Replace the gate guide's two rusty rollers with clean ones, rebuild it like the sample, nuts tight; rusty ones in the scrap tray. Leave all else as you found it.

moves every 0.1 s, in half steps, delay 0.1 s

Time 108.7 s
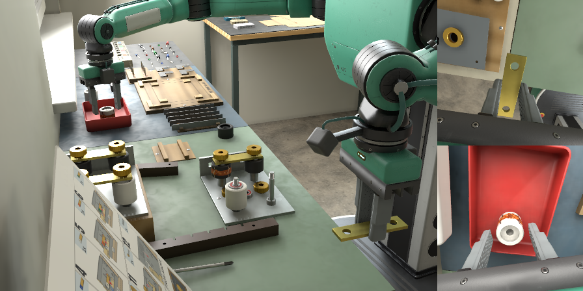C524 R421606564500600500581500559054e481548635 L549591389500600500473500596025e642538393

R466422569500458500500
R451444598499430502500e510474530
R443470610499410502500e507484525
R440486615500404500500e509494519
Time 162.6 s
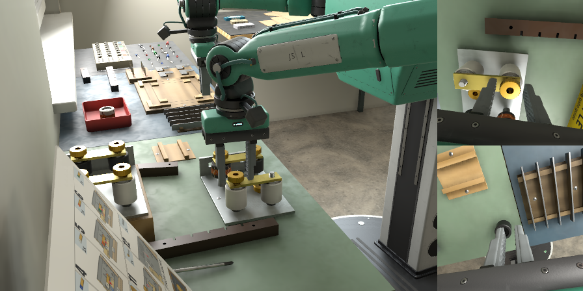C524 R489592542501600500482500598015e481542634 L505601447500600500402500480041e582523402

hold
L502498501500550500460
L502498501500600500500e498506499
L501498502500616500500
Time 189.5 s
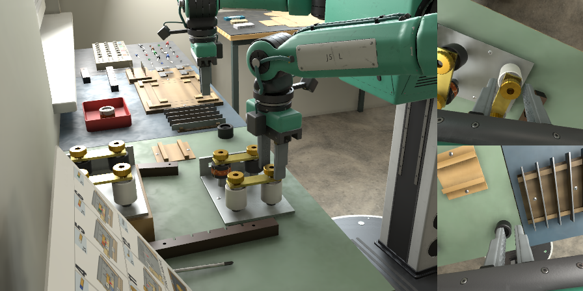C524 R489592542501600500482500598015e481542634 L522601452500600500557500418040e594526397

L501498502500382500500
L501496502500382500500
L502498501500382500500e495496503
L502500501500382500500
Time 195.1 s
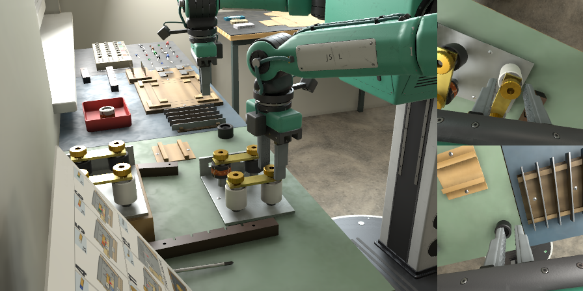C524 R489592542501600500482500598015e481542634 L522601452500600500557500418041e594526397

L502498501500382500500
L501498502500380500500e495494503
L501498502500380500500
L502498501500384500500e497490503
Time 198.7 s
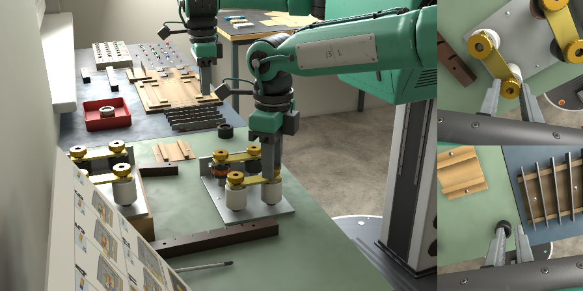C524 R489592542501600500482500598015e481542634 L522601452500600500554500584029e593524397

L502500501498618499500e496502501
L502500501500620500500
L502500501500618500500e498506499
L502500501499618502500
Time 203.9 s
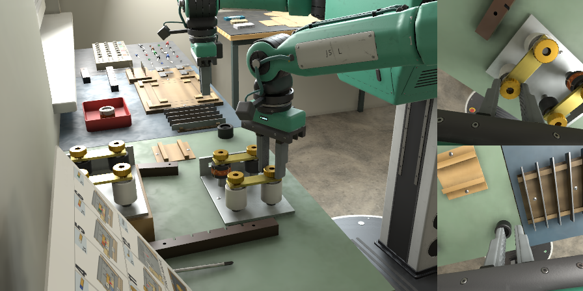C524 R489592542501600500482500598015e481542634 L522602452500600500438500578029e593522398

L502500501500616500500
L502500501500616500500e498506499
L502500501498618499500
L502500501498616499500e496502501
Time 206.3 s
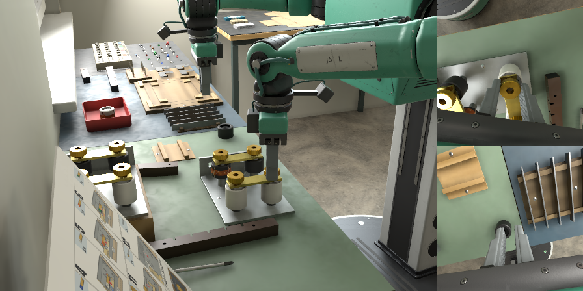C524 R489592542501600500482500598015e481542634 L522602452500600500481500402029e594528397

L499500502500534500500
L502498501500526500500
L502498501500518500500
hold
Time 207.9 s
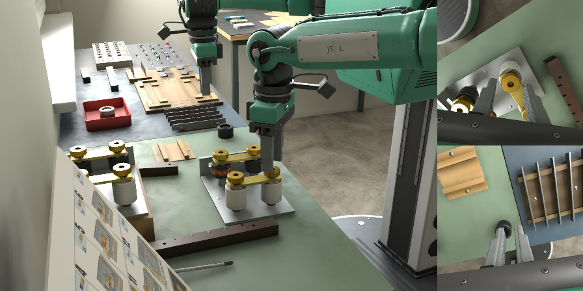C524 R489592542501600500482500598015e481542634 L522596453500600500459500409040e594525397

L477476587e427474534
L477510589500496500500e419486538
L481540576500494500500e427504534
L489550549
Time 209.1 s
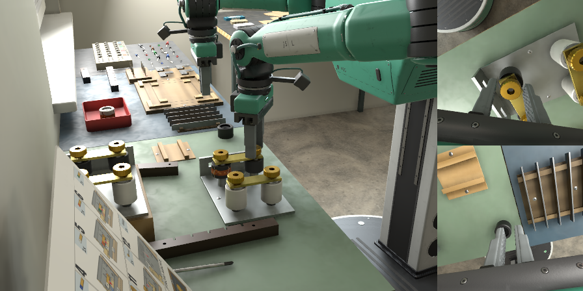C524 R489592542501600500482500598015e481542634 L515602476500600500465500407040e572524407

L502498501500500500460
hold
hold
hold
L501498502500474500500
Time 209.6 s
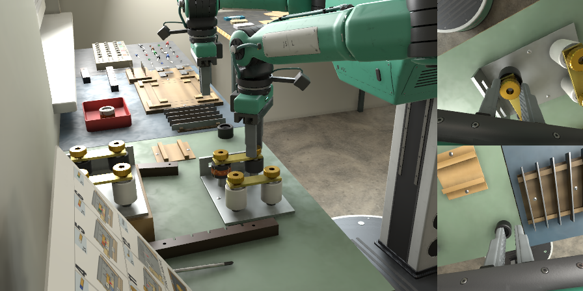C524 R489592542501600500482500598015e481542634 L515602476500600500465500406029e572524407

L502498501500426500500e496490505
L502498501499392502500
L502498501499380502500
L502498501500380500500e497492503
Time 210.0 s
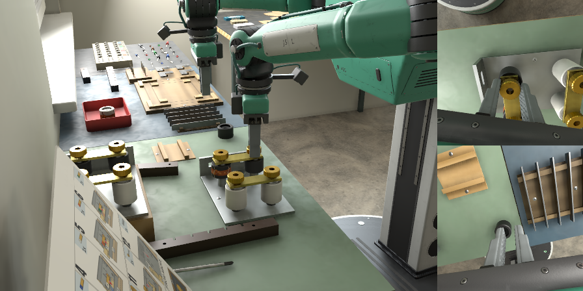C524 R489592542501600500482500598015e481542634 L515602476500600500511500401029e572523407

L502498501500382500500
L502498501500382500500e499490502
L502498501500382500500
L502498499499380502500e499490504
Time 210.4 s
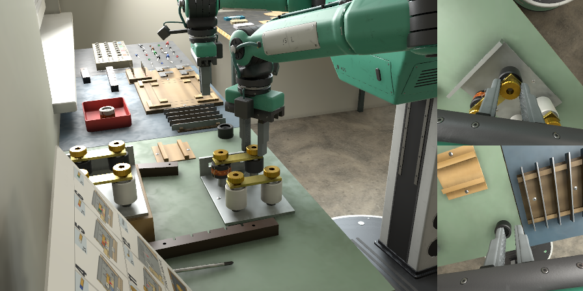C524 R489592542501600500482500598015e481542634 L515602476500600500585500447029e572521408

L502498499501380502500
L502498499500382500500e499488504
L502498499500382500500
L502498499499384502500e498484506
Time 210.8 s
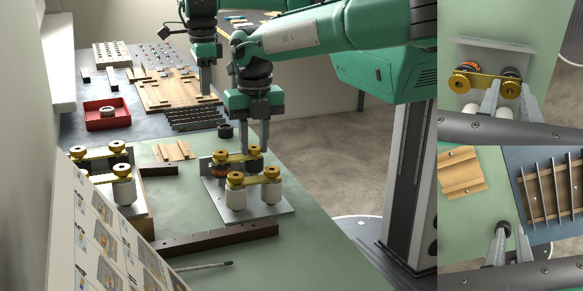C524 R489592542501600500482500598015e481542634 L515602476500600500594500534029e572519409

L502498499500380500500
L504498499500380500500
L504498499500382500500e495486509
L504498499500382500500
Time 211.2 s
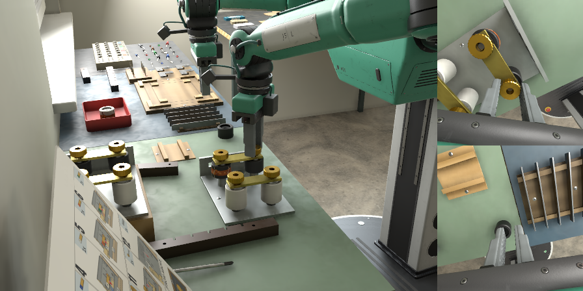C524 R489592542501600500482500598015e481542634 L515602476500600500532500595029e572516409

L504498499500382500500e498486506
L504498499500382500500
L504498499500382500500e498484508
L504498501502382501500
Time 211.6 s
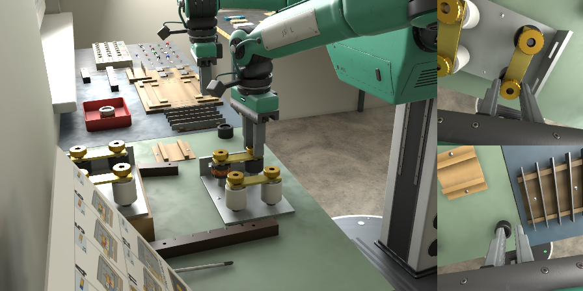C524 R489592542501600500482500598015e481542634 L515602476500600500446500584029e572513411

L504498501499382502500e498484508
L504498501499382502500e496480511
L504498501501380502500
L502498501501408502500e498486508
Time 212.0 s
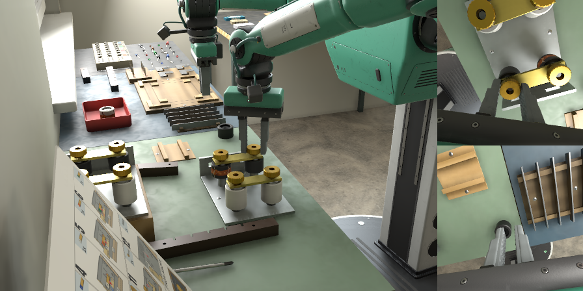C524 R489592542501600500482500598015e481542634 L515602476500600500401500511029e571508413

L502498501500456500500
hold
hold
hold
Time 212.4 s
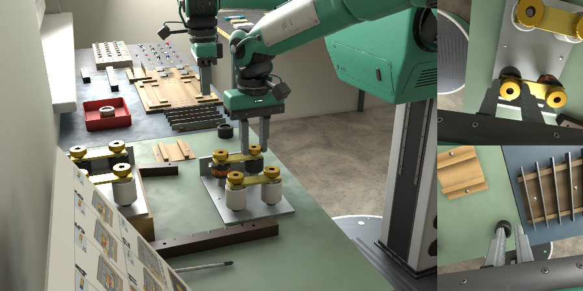C524 R489592542501600500482500598015e481542634 L515602476500600500405500469029e571506414

L502498501500550500511
L502498501500600500500e501520490
L502500501500618500500
L502500501500618500500e498520493
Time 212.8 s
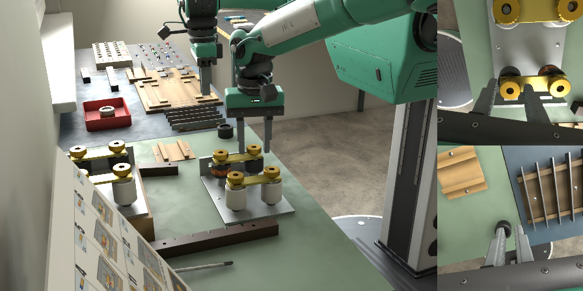C524 R489592542501600500482500598015e481542634 L515601476500600500401500516040e572510412

L502498501500618500500
L502498501500618500500e500518494
L502500501498618499500
L502498501498618499500e497516495
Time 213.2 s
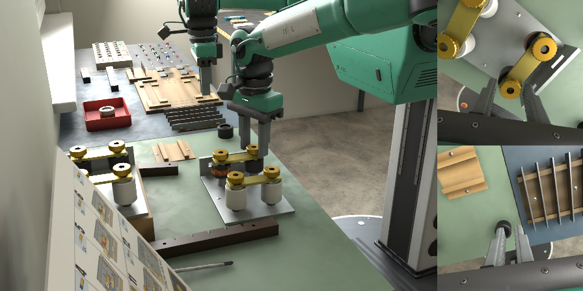C524 R489592542501600500482500598015e481542634 L515602476500600500442500582040e572512411

L502498501500618500500
L502498501500618500500e500516494
L502498501500618500500
L502498501498618499500e496512499
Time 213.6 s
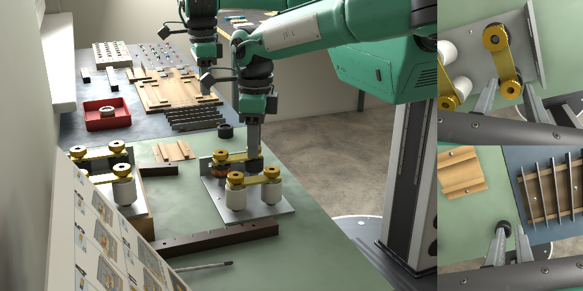C524 R489592542501600500482500598015e481542634 L515601476500600500528500596040e572516409

L502500501498616499500
L501498502500618500500e496512499
L502498501500618500500
L500498500500618500500e499512498
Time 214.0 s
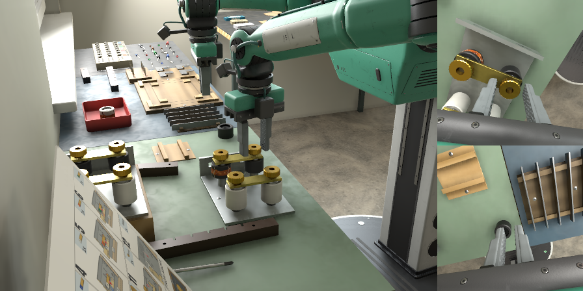C524 R489592542501600500482500598015e481542634 L515602476500600500592500538040e572518408

L502500501498618499500
L502498501498618499500e499508498
L502498501500616500500
L502498501500616500500e499512498
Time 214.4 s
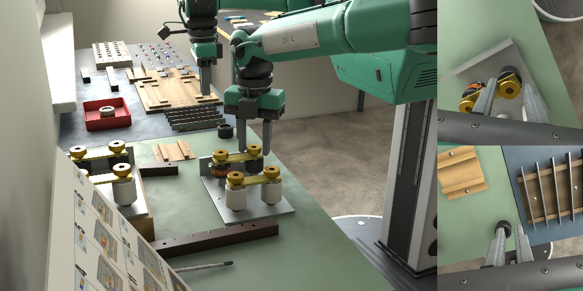C524 R489592542501600500482500598015e481542634 L515602476500600500587500451040e572521408

L502500501500618500500
L502498501500620500500e498510499
L502498501500620500500
L501498502500610500500e498506499
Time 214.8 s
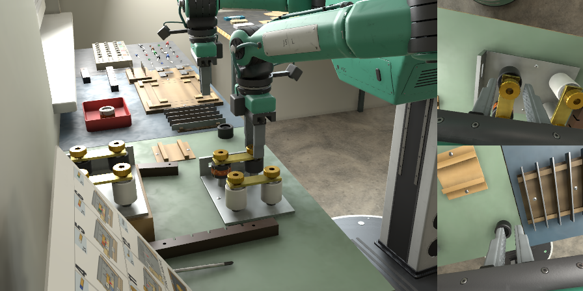C524 R489592542501600500482500598015e481542634 L515602475500600500516500401040e572523407

L502500501500566500500
L500498500499522502500
L502498501500504500500
L502498501500500500500
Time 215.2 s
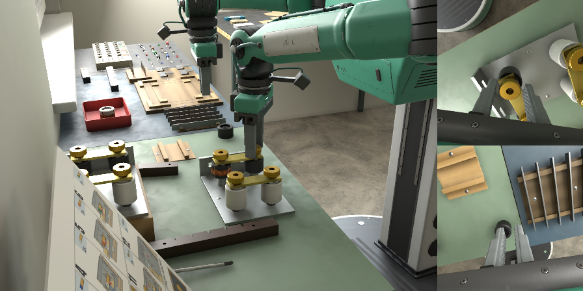C524 R489592542501600500482500598015e481542634 L515602476500600500465500406040e573524407

L502498501500492500481
L502498501500450500500
L502498501500404500500e497496503
L502498501500384500500
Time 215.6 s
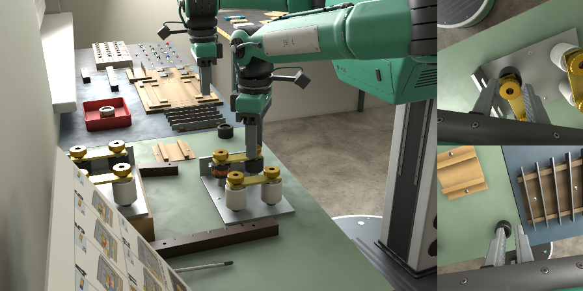C524 R489592542501600500482500598015e481542634 L515601476500600500480500402040e573524407

L501498502499382502500e497490503
L500498500499382502500
L500498500500384500500e497490503
L502498499500384500492
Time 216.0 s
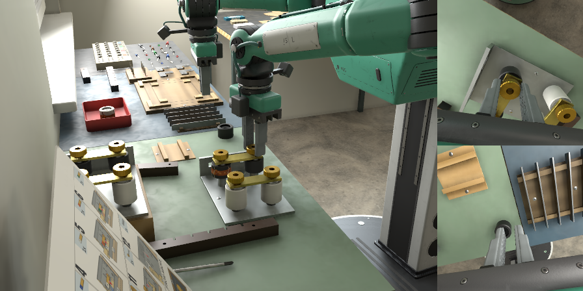C524 R489592542501600500482500598015e481542634 L515601476500600500563500423029e572522407

L502498499500382500500e499490504
L502498499500382500500
L502498499499382502500e499488504
L502498499499382502500
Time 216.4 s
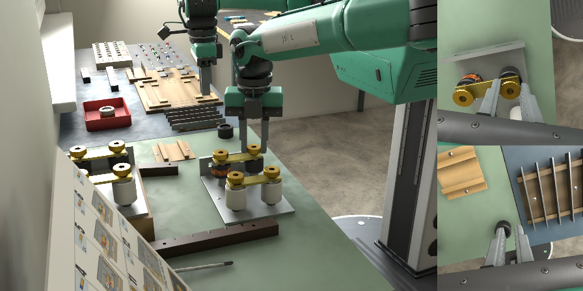C524 R489592542501600500482500598015e481542634 L515601476500600500600500501029e572520408

L502498499499382502500e499488504
L502498499500382500500
L502498499500382500500e498486506
L504498499499382502500
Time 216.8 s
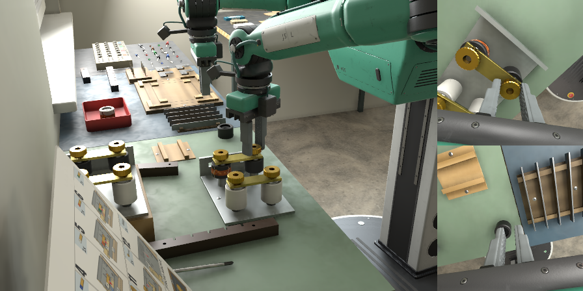C524 R489592542501600500482500598015e481542634 L515601476500600500553500585029e572516409

L504498499500382500500e498484506
L504498499500382500500
L504498499500382500500e498486508
L504498499500382500500
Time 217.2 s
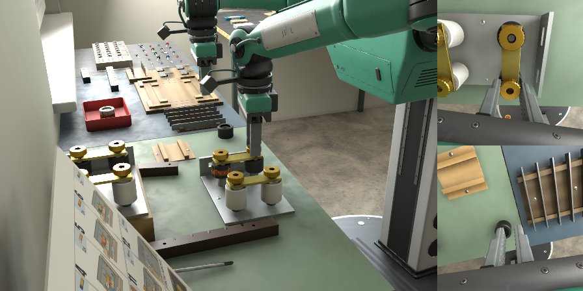C524 R489592542501600500482500598015e481542634 L515601476500600500477500597029e572514410

L504498499500382500500e498484508
L504498501500382500500
L504498501499382502500e497482510
L504498501499382502500
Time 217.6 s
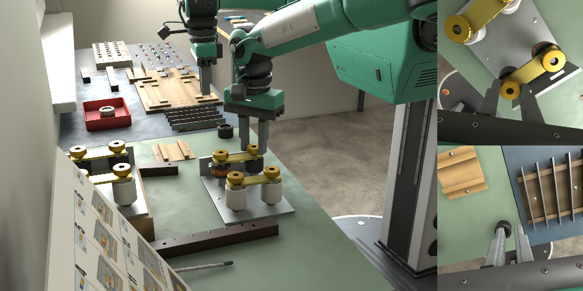C524 R489592542501600500482500598015e481542634 L515601476500600500410500543029e571510412

L504498501499390502500e497482510
L502498501501432502500
hold
L502498501500496500500
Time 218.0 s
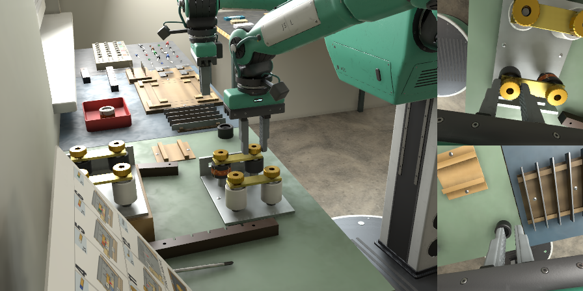C524 R489592542501600500482500598015e481542634 L515601476500600500405500469029e572507414

hold
hold
L502498501500550500512e499508498
L502498501500600500500
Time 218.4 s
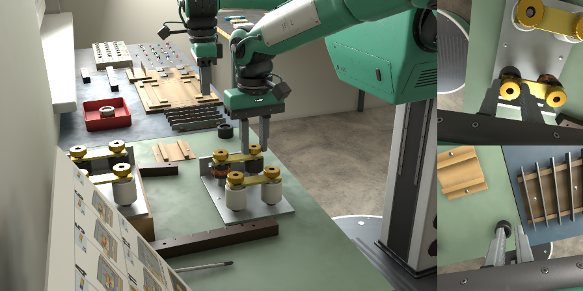C524 R489592542501600500482500598015e481542634 L515601476500600500404500473030e572507413

L502500501500618500500e499520491
L502500501500620500500
L502498501498618499500
L502498501498618499500e498518493
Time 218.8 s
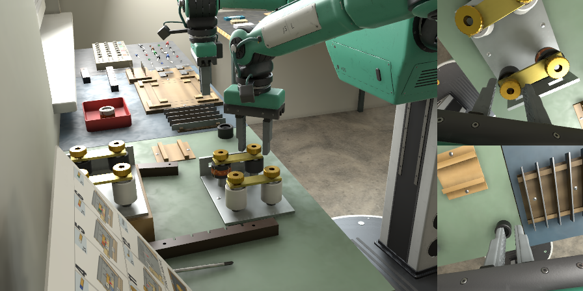C524 R489592542501600500482500598015e481542634 L515601476500600500412500548041e572510412

L502498501500616500500
L501498502500618500500e499516496
L502500501500618500500
L502498501498618499500e497514497
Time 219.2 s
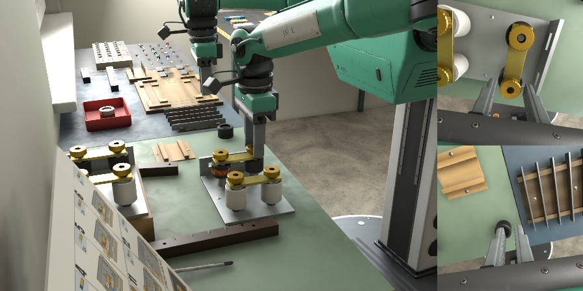C524 R489592542501600500482500598015e481542634 L515601476500600500483500599041e572514410

L502498501498618499500
L502498501500618500500e499510498
L500500500500618500500
L502498501498618499500
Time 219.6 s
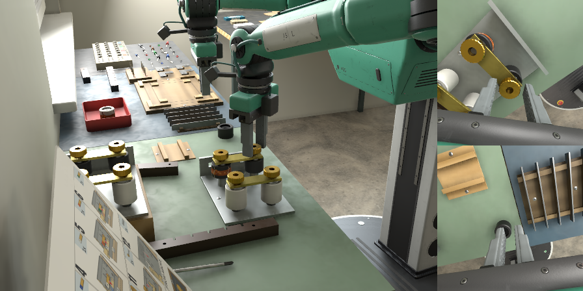C524 R489592542501600500482500598015e481542634 L515601476500600500566500575041e572517409

L502498501498618499500e496512499
L502498501500620500500
L502498501500618500500e499512498
L502500501500616500500
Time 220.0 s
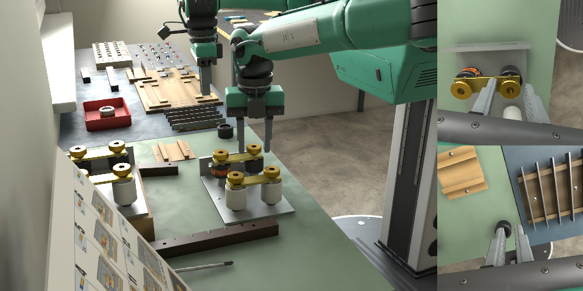C524 R489592542501600500482500598015e481542634 L515601476500600500600500494041e572520408

L501498502500618500500e499512498
L502498501498618499500
L502498501498618499500e499508498
L502500501500620500500
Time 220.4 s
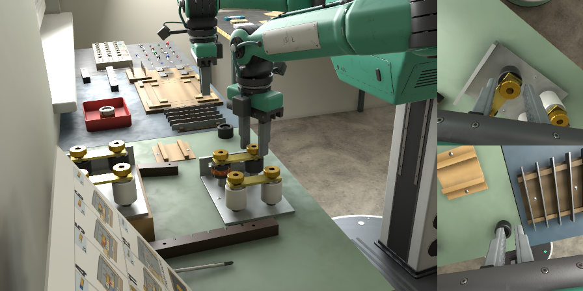C524 R489592542501600500482500598015e481542634 L515601476500600500558500419041e572522407

L502498501500620500500e498510499
L502498501500610500500
L502498501500566500500
L502500501500522500500
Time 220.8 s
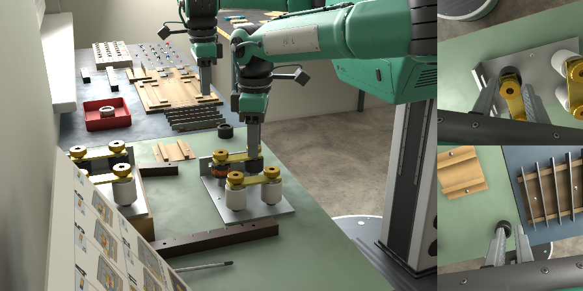C524 R489592542501600500482500598015e481542634 L515601476500600500474500403041e573524407

hold
L502498501500500500500
hold
L500498500500492500481
L499498502500450500500e497492503
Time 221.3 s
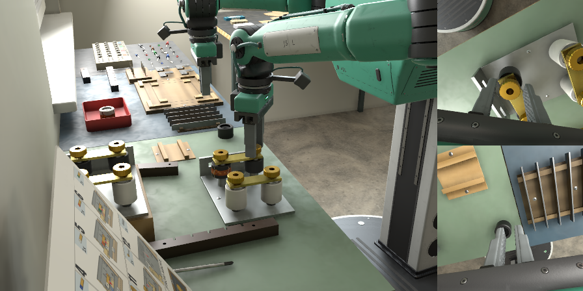C524 R489592542501600500482500598015e481542634 L515601476500600500465500407041e573525406

L501498502500406500500
L502498501499386502500e499490502
L502498501499382502500
L502498501500382500492e497490503
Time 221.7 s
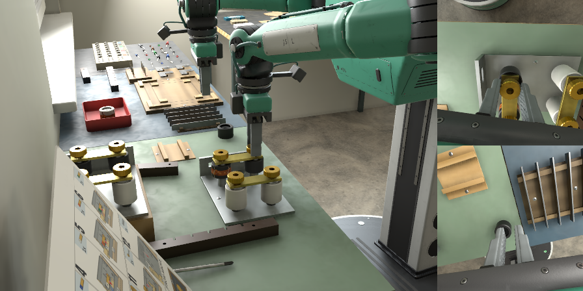C524 R489592542501600500482500598015e481542634 L515601476500600500523500403029e572523407

L502498501500380500500
L502498501500382500500e499490502
L502498499500382500500
L502498499500382500500e499488504
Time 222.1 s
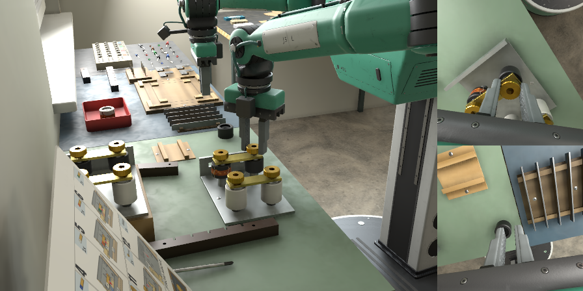C524 R489592542501600500482500598015e481542634 L515601476500600500590500457029e572521408

L502498499499380502500
L502498499499380502500e498488506
L502498499500382500500
L502498499500382500500e496488507
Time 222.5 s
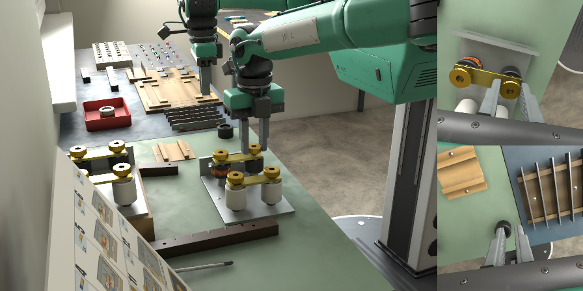C524 R489592542501600500482500598015e481542634 L515601476500600500590500544029e572518409

L502498499499382502500
L502498499499380502500e498486506
L502498499500382500500
L504498499500382500500e498486506
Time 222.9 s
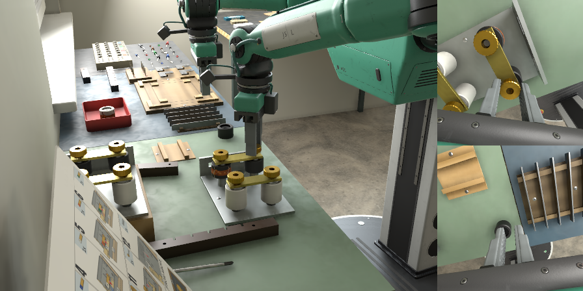C524 R489592542501600500482500598015e481542634 L515601476500600500522500598029e572515410

L504498499499382502500
L504498499500382500500e495484511
L504498499500382500500
L504498501500382500500e495484511
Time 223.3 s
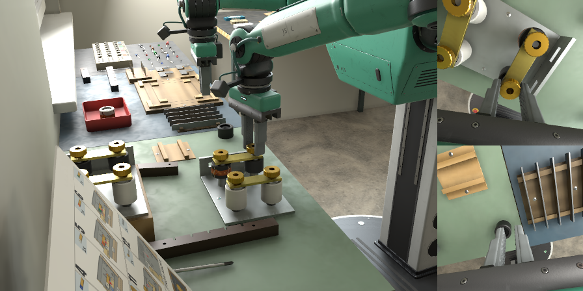C524 R489592542501600500482500598015e481542634 L515601476500600500437500578029e572512411

L502498501500382500500
L502498501499382502500e497482510
L502498501501390502500
L502498501500432500500
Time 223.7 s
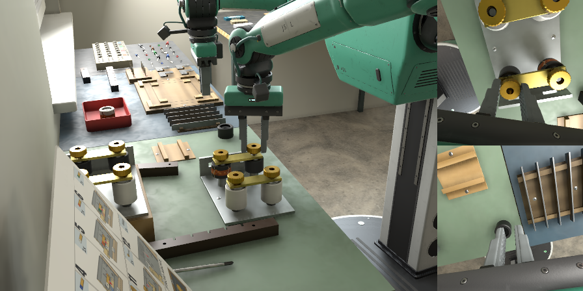C524 R489592542501600500482500598015e481542634 L515601476500600500400500499029e571508413

L502498501500476500500
hold
hold
L502498501499550502512e498504499
